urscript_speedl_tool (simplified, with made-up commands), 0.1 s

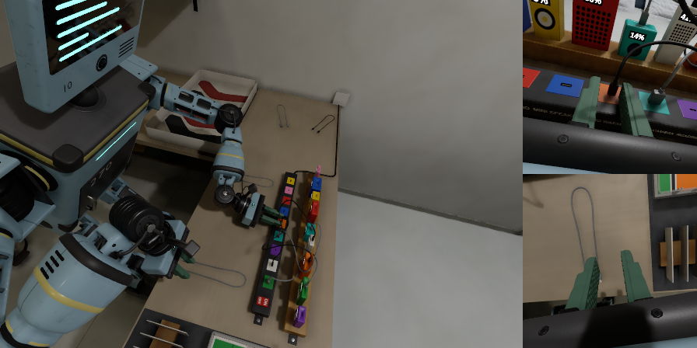R -125 596 229, 31 95 -4, -13 0 -99, 26. L 129 728 457, 94 25 -22, -23 1 -97, 23. Base. Camera 767, 7 73 68, 100 -9 0

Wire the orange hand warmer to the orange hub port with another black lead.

right: speedl(in_tool([0.000, 0.000, 0.000, 0.00, 0.00, 0.00]), a=5)
right: rq_move(194)
left: speedl(in_tool([0.015, -0.002, -0.011, -0.01, 0.06, 0.02]), a=5)
left: rq_move(189)
set_base([0.000, 0.000, 0.00])
